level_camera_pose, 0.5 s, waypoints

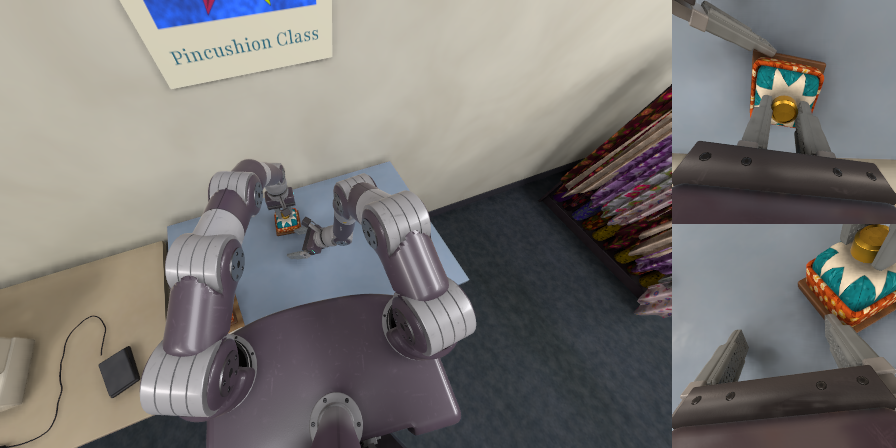R -153 862 428, -79 60 14, 17 0 99, 93. L -193 808 528, 0 100 1, -98 0 -22, 30. Base. Camera 882, 0 86 51, 100 0 0
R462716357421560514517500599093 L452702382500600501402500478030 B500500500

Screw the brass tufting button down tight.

R462716357421560513516500599094 L452702382500600501434499575000
